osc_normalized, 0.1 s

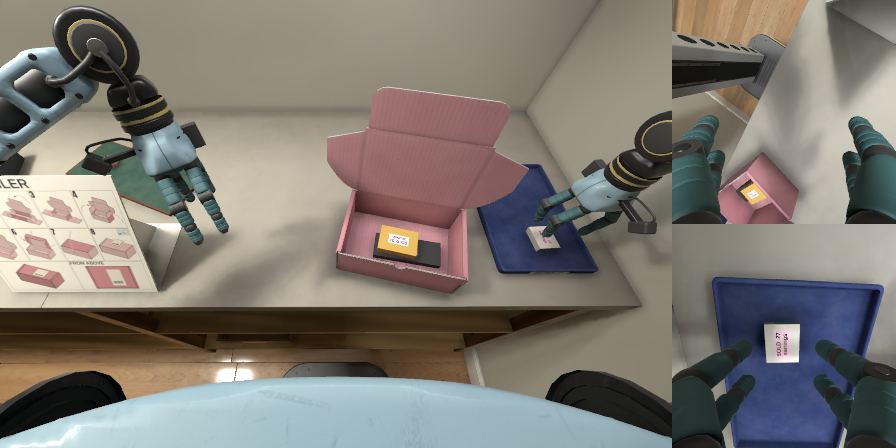R 408 -455 78, 0 0 -100, -5 100 0, 56, tips 19 -36 132, 19 36 131, -19 37 131, -19 -36 131. L 371 211 184, -30 -18 -94, 81 47 -34, 112, tips 19 66 131, 19 -66 131, -19 -66 131, -19 66 131. Base. Head 0 58. Camera 122 -1 535, 53 0 -85, 0 -100 0

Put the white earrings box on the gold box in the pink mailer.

[0.000, 0.001, -0.037, -0.007, 0.001, 0.002, 0.00, 0.000, 0.000, 0.000, 0.000, 0.000, 0.000, 0.000, 0.000, 0.000, 0.000, 0.000, 0.000, 0.000, 0.000, 0.000, 0.000, 0.000, 0.000, -1.00, 0.000, 0.000, 0.000, 0.000, 0.000, 0.000, 0.000, 0.000, 0.000, 0.000, 0.000, 0.000, 0.000, 0.000, 0.000, 0.000, 0.000]
